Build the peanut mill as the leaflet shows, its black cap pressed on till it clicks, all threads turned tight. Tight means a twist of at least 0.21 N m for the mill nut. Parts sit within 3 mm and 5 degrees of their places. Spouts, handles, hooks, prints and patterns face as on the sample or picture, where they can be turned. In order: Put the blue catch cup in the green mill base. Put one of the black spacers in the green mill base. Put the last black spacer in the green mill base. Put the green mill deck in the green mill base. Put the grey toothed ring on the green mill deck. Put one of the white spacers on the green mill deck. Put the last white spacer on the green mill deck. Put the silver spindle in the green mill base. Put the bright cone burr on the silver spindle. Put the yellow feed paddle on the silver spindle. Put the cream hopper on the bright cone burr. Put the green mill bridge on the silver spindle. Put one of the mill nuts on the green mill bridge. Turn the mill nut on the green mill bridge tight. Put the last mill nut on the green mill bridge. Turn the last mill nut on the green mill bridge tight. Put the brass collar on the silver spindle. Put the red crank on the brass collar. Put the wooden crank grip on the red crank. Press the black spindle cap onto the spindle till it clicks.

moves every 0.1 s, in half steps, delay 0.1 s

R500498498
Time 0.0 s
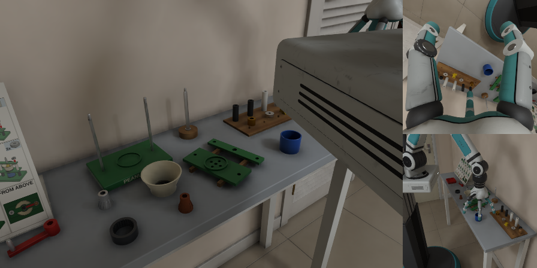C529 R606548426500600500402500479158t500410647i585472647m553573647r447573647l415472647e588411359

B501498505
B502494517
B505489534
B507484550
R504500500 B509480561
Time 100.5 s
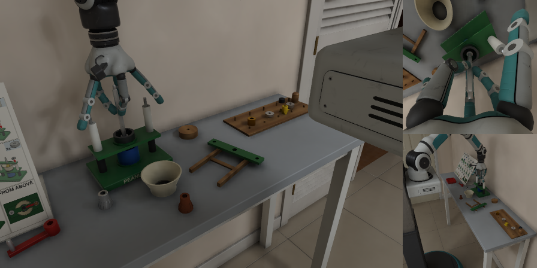C529 R447567404500600500434500575006t500489646i600467640m507509647r494508647l404469642e519443365

R504510500
R504502500
hold
hold
hold
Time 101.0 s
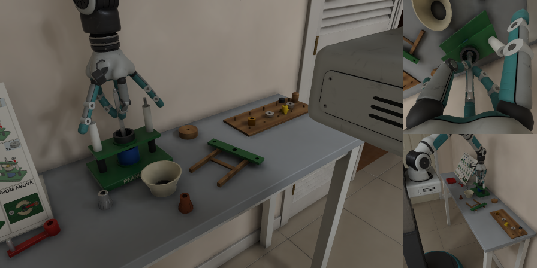C529 R447569404500600500434500575006t500489646i600467640m507509647r494508647l404469642e519444365

Rt500509495m493494495r507493494
R504496500t500503498m498498498r503497498
Rt500499500m501500500r500501500
hold
R502496500m500501500r500501500
Rt500500499m500501500r499501500
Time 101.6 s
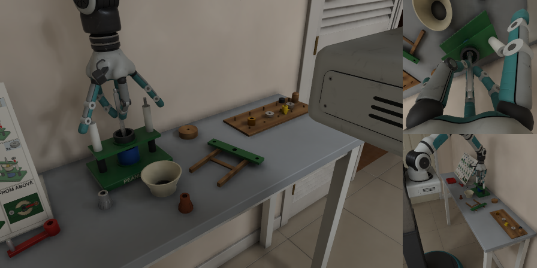C529 R447569404500600500434500575009t500487647i600467640m508510647r493510647l404469642e519444365

Rt500497499m501503499r498502499
R504494500t500493500i504499497m504506499r495506499l495498496
R504478500t500490500i507498495m505508499r494508499l491497494
R502458500t500489500m506509500r493510500l487496490
R502430500t500491500i506498495m506508500r494508500
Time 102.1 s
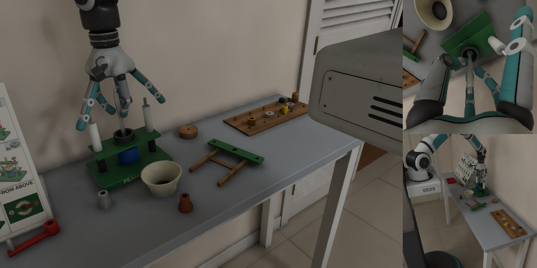C529 R447565404500600500434500575028t500477646i605466636m512517646r487517646l396466637e520441365

R504412496500498500500m504506501l492497493
R501406484500496500500m502503501
R499420466500492500500i504499497
R495470442500486500500
R491524422500480500500i504499496l499500499
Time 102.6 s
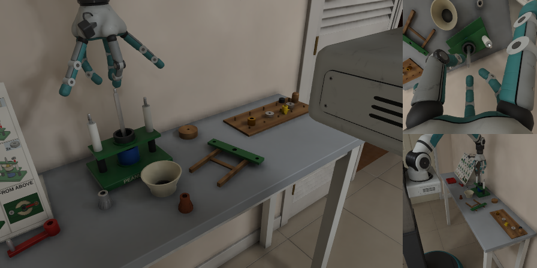C529 R446546397499600500430499571040t500472646i609465633m516523647r483522646l388464630e525431358

R489562419500476498500i504499496
R490572425500476500500i503499497
R494580430500476500500
R497582436500476500500
R497588442500476500500
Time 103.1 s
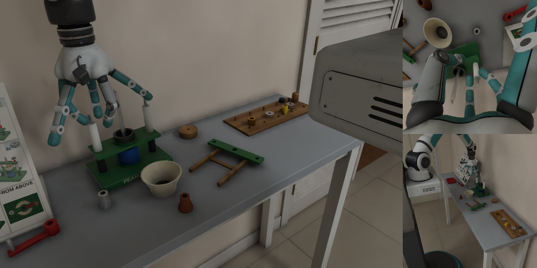C529 R443566377501600500416500554040t500472646i612464629m516523647r483522646l387464629e517437352

R496592450498476502500
R497594460498478502500
R499592470500480502500
R500578482500486500500
R501558492
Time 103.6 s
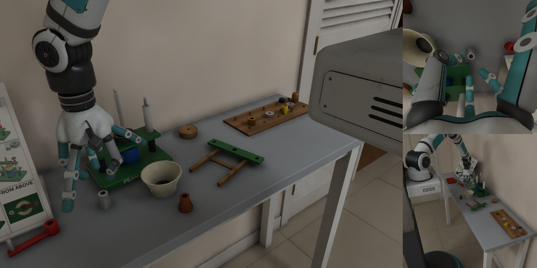C529 R442590368501600500407501537040t500472646i612464629m516523647r483522646l387464629e508452350

R504530496
R504508498500500502500
hold
hold
R502496500
hold
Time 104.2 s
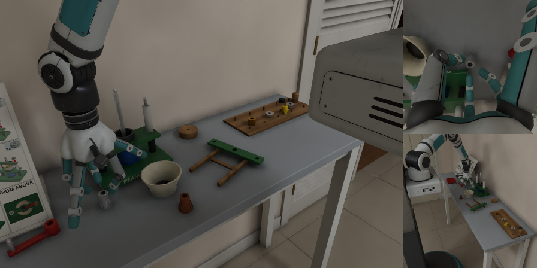C529 R442594367500600500407500537040t500472646i612464629m516523647r483522646l387464629e507455350

R500496500
hold
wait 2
R504510500t500503501m498497500r502498501
R504522500t500504501m497495500r503497501
R502524500t500505500m497495500r503496500
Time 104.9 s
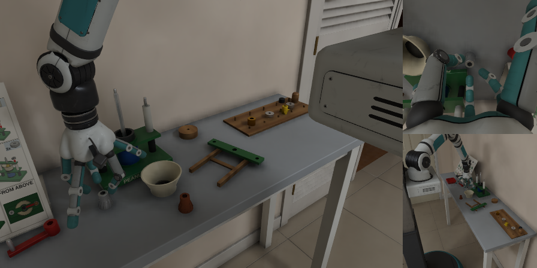C529 R442596367500600500407500537038t500473647i612464629m515521647r484522647l387464629e506456350

R502516500t500506500m497495500r504495500
Rt500506500m496495500r503495500
Rt500506500m496495500r503495500
Rt500506499m496495499r504495499
R502498500t500506499m496495499r504495499
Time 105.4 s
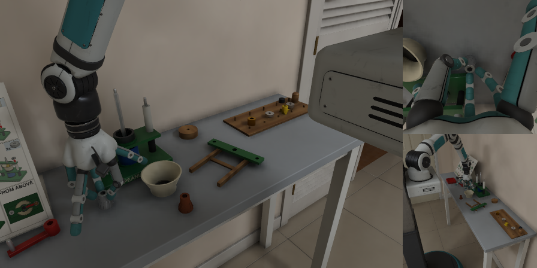C529 R441599368500600500407500537021t500482647i612464629m510514647r489515647l387464629e505458350

Rt500502500m496495500r504496500
Rt500503498m498498498r501498498
Rt500507496i497501503m497496496r503496497l503501503
Rt500511494i494502505m495493494r504493495l506502505
Rl506502505
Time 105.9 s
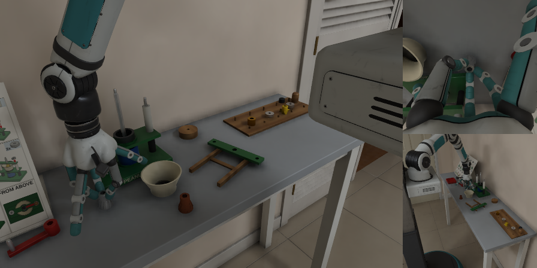C529 R441599368500600500407500537016t500484647i611464631m509512647r491513647l389464630e505458351

Ri494502505l506502505
Ri494502505l506502505
Ri494502505l506502505
Ri494502504l506502504
Ri493502504l506502504
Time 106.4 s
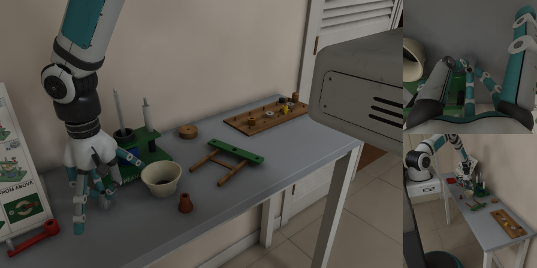C529 R441599368500600500407500537015t500485646i602467638m509512646r491513647l398467638e505458351

R504494500
R504476500i493502504m496492496r504492495l505501503
R502452504500498500500i493502504l504501502
R503422512500494500500
R506404520500490500500r504493496l503501501
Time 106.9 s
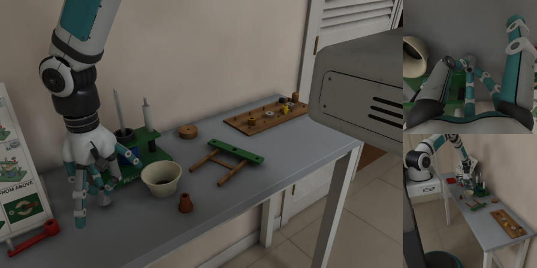C529 R441593368500600500407500536015t500484646i592470644m509512646r491513646l406469643e508452350

R507394530500488500500l503501501
R509396537500486500500i499500500l504501502
R510398543500486500500
R510400547500486500500
R511402553500486500500
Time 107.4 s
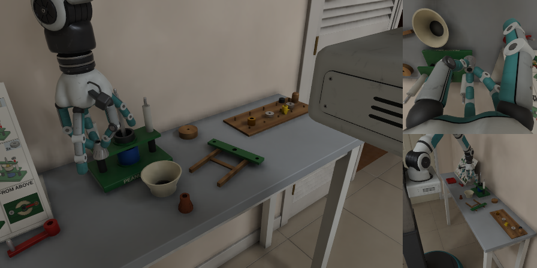C529 R443566378499600500403500524015t500484646i590471645m509512647r491513646l410471645e519436353

R511404557500486498500
R511406561500486498500
R514412565500486500500
R514422571500486500500
R514440573500488500500
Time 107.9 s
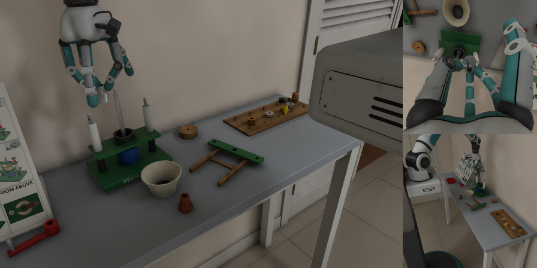C529 R446542394500600499401500511015t500484646i590471645m509512647r491513646l410471645e527429357

R511482553
R508520527502498500500
R505532508
R502522500
R504512498
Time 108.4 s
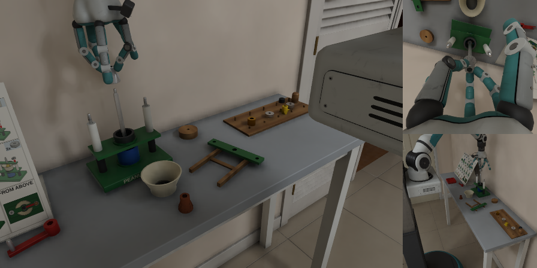C529 R447542404500600500400500507015t500484646i590471645m509512647r491513646l410471645e527431361

hold
hold
hold
Ri499500500r503492496
hold
hold
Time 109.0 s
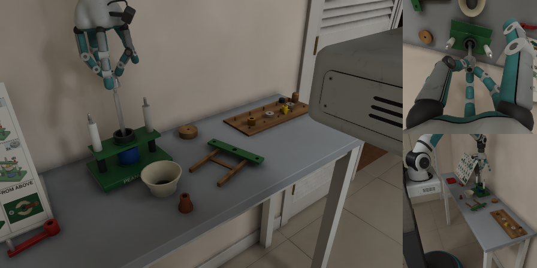C529 R447543403500600500400500507015t500484646i589471645m509512646r491513646l410471645e526431361

hold
hold
R504500498
R504502498
R504506498
R504508500
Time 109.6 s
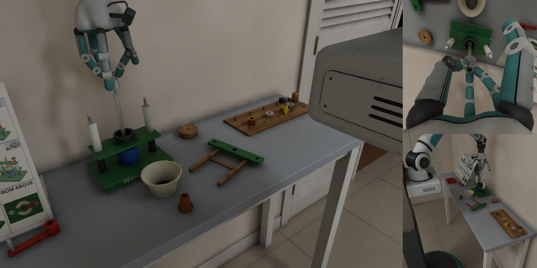C529 R447544403500600500400500507015t500484646i589471645m508512646r490512646l410471645e526431361

R504508500
R504508500
R504510500
R502510500
R502508500
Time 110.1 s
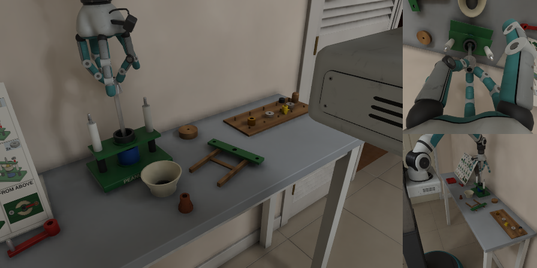C529 R447547403500600500400500507015t500484646i589471645m508512646r490512646l410471645e525433361

R504508500
R504506500
hold
hold
hold
R504520498
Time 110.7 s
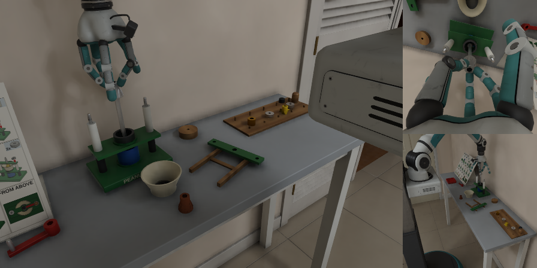C529 R447549403500600500400500507015t500484646i589471645m508512646r490512646l410471645e525433362

R504544498500502500500
R504566500
R502574500500502500500
R504580500
R502574498500502502500
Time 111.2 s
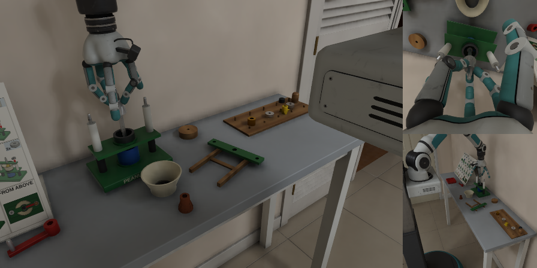C529 R447564403501600500400501508015t500484646i589471645m508512646r490512646l410471645e519442365

R504556500500502502500
R504536500
R504516500
hold
hold
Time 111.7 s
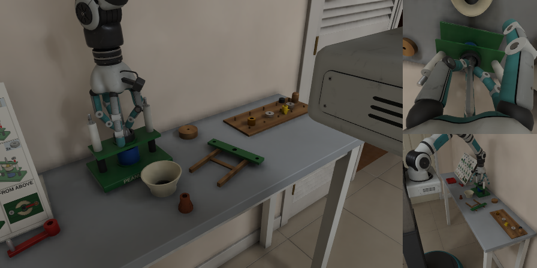C529 R447576403500600500400500509015t500484646i589471645m508512646r490512646l410471645e517447366

hold
Rt500508496m498494497r503494497
R502494500t500503499m499498499r501498499
Rt500499500m500501500r500501500
Rm500501500
Rm501501500r499501500
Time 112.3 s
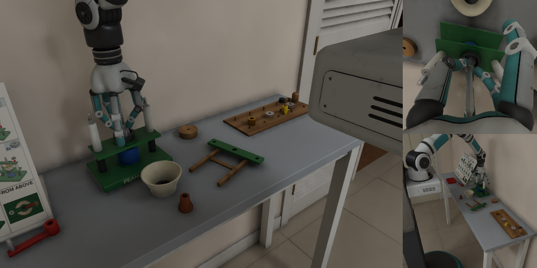C529 R447576403500600500400500509017t500483647i589471645m509513647r490514647l410471645e517447366

Rt500498500i504499498m502502500r499501500l496499498
Rt500495500i512496494m504505500r497504500l487496492
R504494500i518495490l484495490
R504482500i515495490
R502464500i511497491l489497492
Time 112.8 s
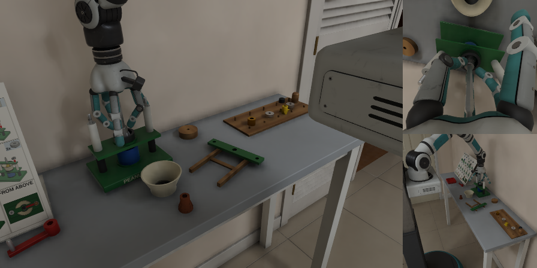C529 R447574403500600500400500509027t500479647i606466636m512517647r487517646l396466637e517446366

R502442498i504499496l492497493
R504424498i506498494l494498495
R504414500
R504414500l498500498
R502430500i506498495
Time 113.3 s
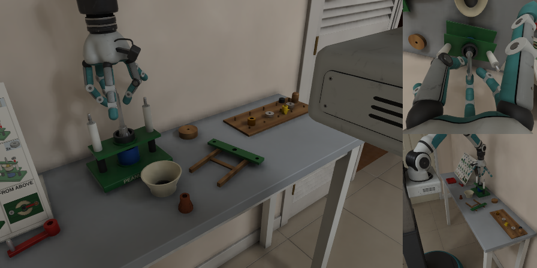C529 R447555403499600500400499509028t500478647i607465634m513518647r487517647l388463630e523436363

R502450500
R502474500l498499498
Ri504499496l498499498
hold
Rl496499497
R506494499500502500500t500498500m501501500r499501500
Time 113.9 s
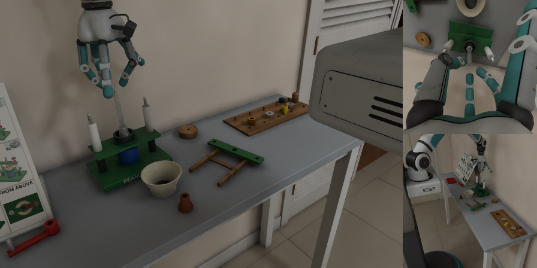C529 R447549403500600500400500509028t500478647i611464631m513518647r487517647l390464632e525433362

R517480507t500495500i503499497m503504500r497504500l498499498
R532466517t500494500m503505500r497505500
R559472533500504500500t500496500
R584488545500508500500
R597504554500512500500i502499498
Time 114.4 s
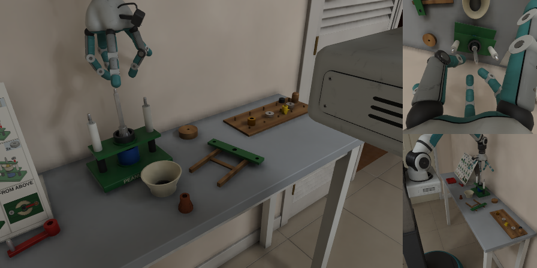C529 R456544408500600500401500512038t500473647i612464630m516522647r484522646l387463629e532427363

R597512554500512500500
R597518554500512500500
R597520554500512500500i500500499
R597522552500512498500
R595524552500512498500
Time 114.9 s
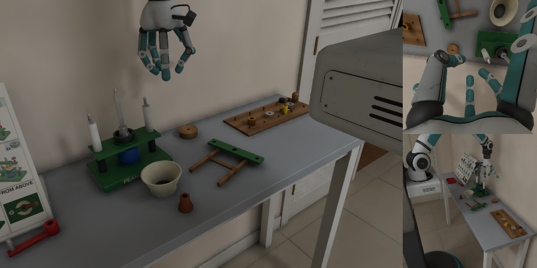C529 R481549423499600500403499523039t500472647i612464630m516523647r484522647l387463629e542423370

R593526552502512500500
R593528552502512500500i502499498
R593530552500512500500i502499498
R595532552500514500500
R593532552502514500500i504499496
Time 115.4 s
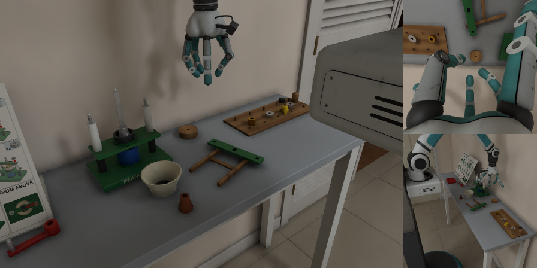C529 R505557437499600499406499534039t500472647i609464633m516523647r484522647l387463629e551424378

R593534550502512498500
R593536550500512498500
R591536550500512500500i502499498
R591540550500512500500
R591540550502512500500
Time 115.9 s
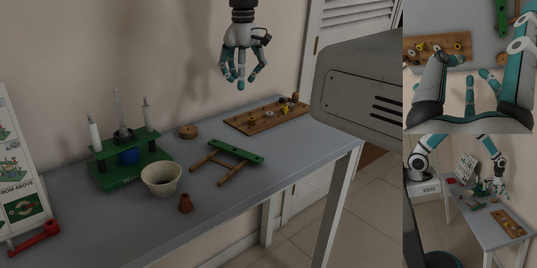C529 R530567451499600499410500545039t500472647i609465633m516523647r484522647l387463629e560429389

R589542551502512500500i504499496
R588544547500512500500
R586546547500512498500
R584550547502512498500i502499498
R580556545502510500500
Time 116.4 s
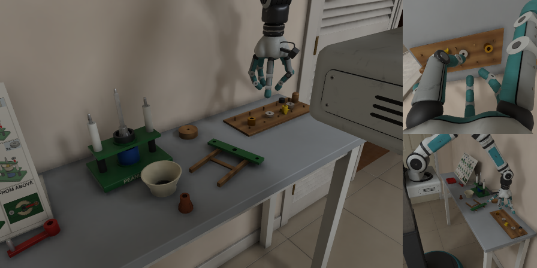C529 R553579464500600499416500554039t500472647i609465633m516523647r484522647l387463629e570440401

R574562540502508500500
R552558526i504499496
R527548512
R508528503
hold
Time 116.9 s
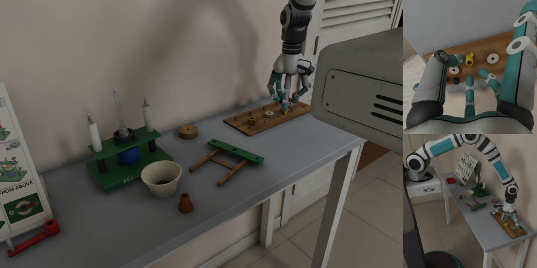C529 R567594472500600500418500558039t500472647i609464633m516523647r484522647l387463629e575451409

hold
hold
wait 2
R498498498
hold
hold
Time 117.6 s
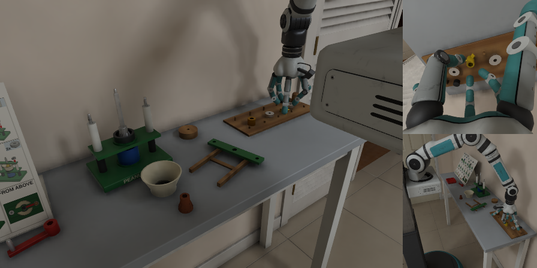C529 R566594472500600500419500558039t500472647i609465633m516523647r484522647l387463629e575451409

hold
R500510498t500503500m498497500r502497500
R500522498t500505500m497496500r503496500
R500526498t500505500m497496500r503496500
R500520498t500505500m497495500r503496500
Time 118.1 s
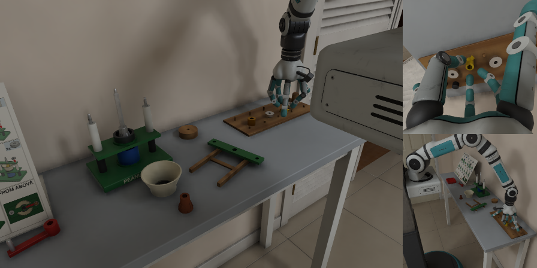C529 R566598472500600500419500558031t500477647i609465633m514519647r486519647l387463629e575454410

Rt500505500m497495500r503496500
R500500498t500505500m497495500r503496500
R500498498t500505500m497495500r503496500
Rt500505500m497495500r503495500
Rt500505500m496495500r503495500
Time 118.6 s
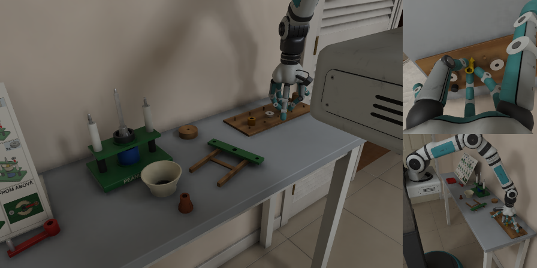C529 R566600472500600500419500558017t500484647i609465633m510513647r490514647l387463629e574455410

Rt500501500m496495500r500499500
Rt500503498m498497498r502497498
Rt500507496i502500498m496495496r504495496l502501502
Ri498501502r505495496l506502505
Rt500507496i496501504l507502506
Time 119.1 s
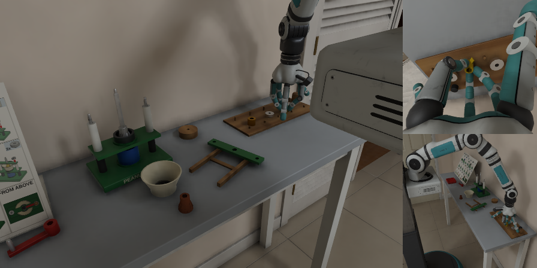C529 R566600472500600500419500558014t500485647i607465634m508511647r491513647l389464631e574455410

Ri495501504m497496497r504496497l506502505
Ri496501503r503495497l506502505
R500494498i496501503l506502505
R500478498l506502504
R494458495
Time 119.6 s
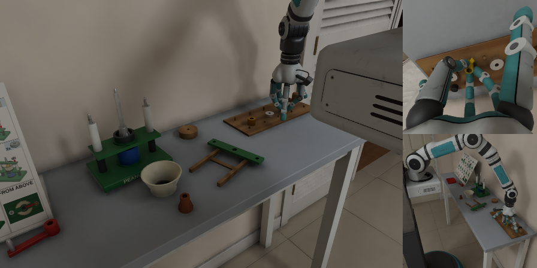C529 R566598472500600500419500558014t500485646i601467639m508511647r491513647l399467639e575454410

R472438482500498500500
R447426466500496500500l503501502
R428426456500494500500m498495497l505502503
R419432451498492500500
R417438449498492500500t500508496m497494496r504494496
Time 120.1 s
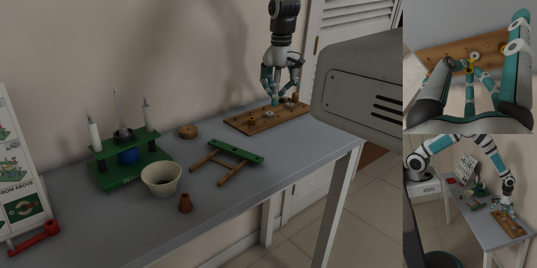C529 R551581463500600500416500555014t500485646i601467639m508511647r491513647l405469643e568439400

R415442449500492500500i499501501m496494496l503501501
R413446447500490500500t500509495r505493496
R413448445498490500500t500508496m497495497r504494497l503501501
R411448447498492502500l503501501
R411450447500492502500t500509495m496494496r505493496
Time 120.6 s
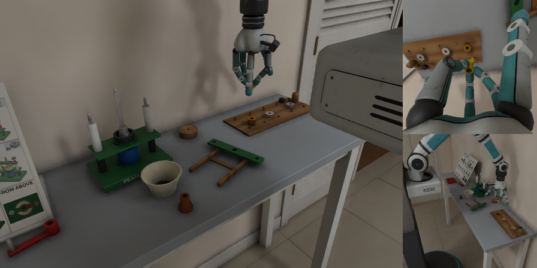C529 R528566450500600500412500548014t500485646i600468640m508511646r491513647l410471644e558428387

R411452447500492500500
R411454445498490500500t500507496m497495497r504494496
R411454445498490502500t500506497r503495497
R411456445500492502500m498496498l499500500
R411458445500492500500
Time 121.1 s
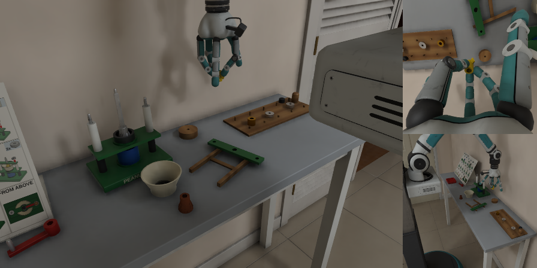C529 R503554435500600501409500540014t500485646i600468640m508511646r491513647l411471645e549423376

R409458446498492500500
R409460446498490502500
R409462444500490502500
R409464444500492500500
R407466444498492500500
